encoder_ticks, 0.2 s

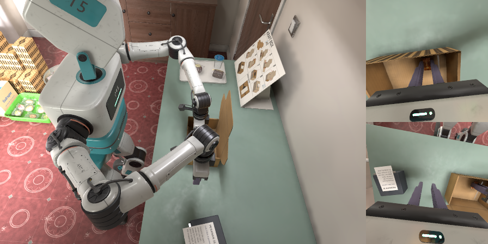R joints 118 44 -110 94 -71 89 -135, 482 -240 163, 0 0 -100, -3 100 0, 30. L joints 96 16 -106 85 -83 76 -112, 483 46 16, 0 0 -100, -1 100 0, 23. Torso joints 331. Base. Camera 418 -590 927, -1 62 -78, 100 8 5
3392,2551,796,3121,1245,3060,508,30,3140,2232,845,3016,1106,2918,774,23,331,0,0,2048

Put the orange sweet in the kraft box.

3392,2551,796,3121,1246,3060,508,30,3140,2232,845,3017,1106,2918,775,38,331,0,0,2048
